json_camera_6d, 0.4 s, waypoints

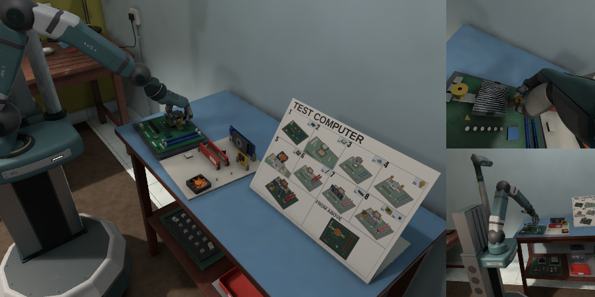R -160 -105 1273, -1 72 69, 100 -6 8, 9, tips 11 35 123, 23 58 125, 3 61 124. Base. Camera 735, 0 -81 -59
{"arm": {"position": [-0.160, -0.105, 1.273], "rotation": [-0.096, -0.691, 0.716, 0.995, -0.058, 0.078], "gripper": 0.009, "thumb": [0.011, 0.035, 0.123], "index": [0.023, 0.058, 0.125], "middle": [0.003, 0.061, 0.124]}, "base": [0.000, 0.000, 0.000]}

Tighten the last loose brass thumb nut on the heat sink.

{"arm": {"position": [-0.158, -0.105, 1.270], "rotation": [0.043, -0.765, 0.643, 0.999, 0.029, -0.031], "gripper": 0.000, "thumb": [0.026, 0.076, 0.098], "index": [0.019, 0.030, 0.110], "middle": [0.004, 0.047, 0.118]}, "base": [0.000, 0.000, 0.000]}
